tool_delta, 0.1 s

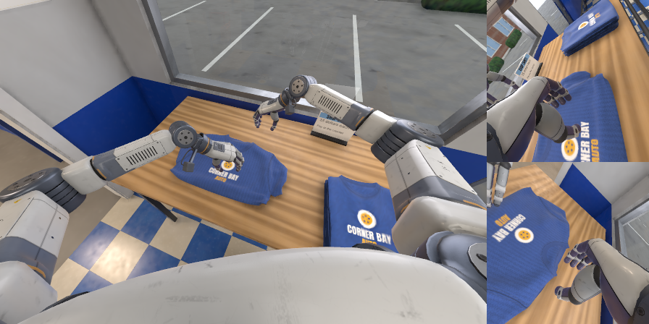R 96 490 544, 0 100 0, -94 0 35, 48, tips 15 15 125, 21 78 125, 4 78 126, -13 79 122, -27 81 109. L -55 524 344, 10 99 4, -99 10 -6, 48, tips 15 -15 124, 21 -78 125, 4 -79 125, -13 -79 121, -28 -81 110. Base. Head -9 54. Camera 682, 0 81 58, 100 0 0

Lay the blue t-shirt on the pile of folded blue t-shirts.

R500500500500500500499t500500500i500500500m500499500r500500500l500500500 L528464492496504524501t501500500i500500500m500500500r500500500l500500500 B500500500
